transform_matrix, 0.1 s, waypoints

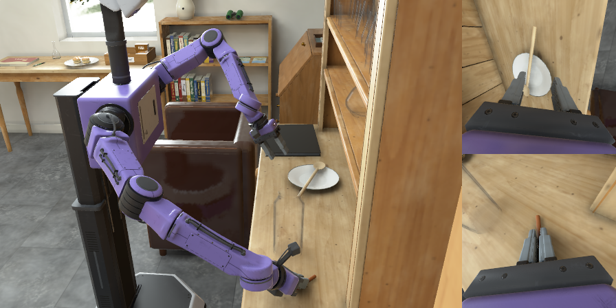R 645 -440 19, 55 57 -61, 72 -69 0, 9. L 573 73 154, 52 -4 -86, -81 30 -50, 51. Camera 588 -1362 863, -12 89 -44, 99 11 -3
right matrix: 0.426 0.719 0.549 0.645 0.442 -0.695 0.568 -0.440 0.790 0.000 -0.614 0.019; gripper: 0.009
left matrix: -0.275 -0.812 0.515 0.573 -0.954 0.296 -0.043 0.073 -0.118 -0.504 -0.856 0.154; gripper: 0.051

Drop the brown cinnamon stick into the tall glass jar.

right matrix: 0.479 0.744 0.466 0.641 0.550 -0.668 0.501 -0.427 0.684 0.016 -0.729 0.098; gripper: 0.000
left matrix: -0.272 -0.813 0.514 0.574 -0.956 0.290 -0.047 0.073 -0.111 -0.505 -0.856 0.154
